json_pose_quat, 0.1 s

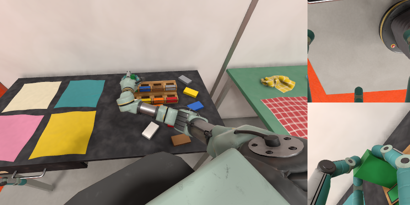R 722 -219 962, 90 -42 -9, -8 3 -100, 33, tips 0 -5 145, 31 14 150, -31 16 149. L 378 380 951, 0 0 -100, 0 -100 0, 142, tips 0 82 147, 71 -41 147, -71 -41 147. Base. Head -28 49. Camera 95 -35 1449, 58 -32 -75, -48 -88 0
{"right": {"position": [0.722, -0.219, 0.962], "rotation": [0.363, -0.398, 0.621, -0.569], "gripper": 0.033, "thumb": [0.000, -0.005, 0.145], "index": [0.031, 0.014, 0.150], "middle": [-0.031, 0.016, 0.149]}, "left": {"position": [0.378, 0.380, 0.951], "rotation": [0.002, 1.000, 0.000, 0.001], "gripper": 0.142, "thumb": [0.000, 0.082, 0.147], "index": [0.071, -0.041, 0.147], "middle": [-0.071, -0.041, 0.147]}, "base": [0.000, 0.000, 0.000], "head": [-0.497, 0.849]}

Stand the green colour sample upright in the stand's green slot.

{"right": {"position": [0.723, -0.219, 0.956], "gripper": 0.018, "thumb": [0.000, -0.004, 0.144], "index": [0.020, 0.012, 0.147], "middle": [-0.020, 0.014, 0.147]}}
